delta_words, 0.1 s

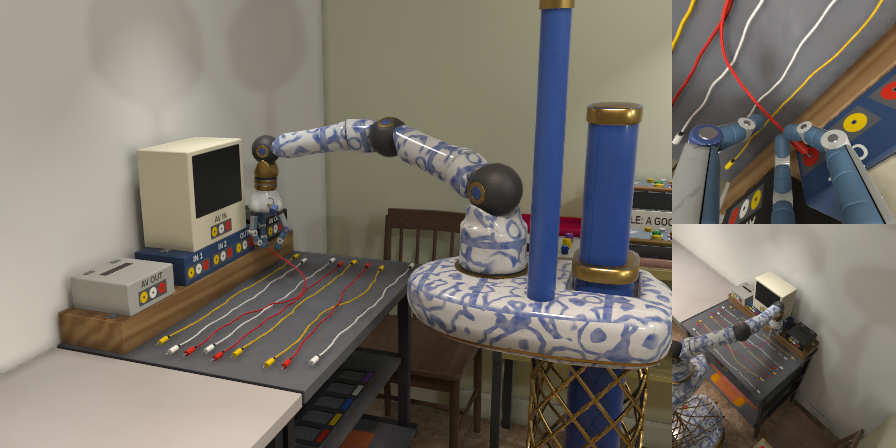R -198 512 1809, -6 100 1, -98 -6 19, 16, tips 0 -34 147, 9 3 143, -5 1 144. Base. Camera 608, 0 25 97, 100 2 0

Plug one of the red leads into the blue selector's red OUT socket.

R left 1 up 4 away 1 tipaway 1 cw 2 tipleft 2 close 15t500499501i495500497m506500497 B500500500
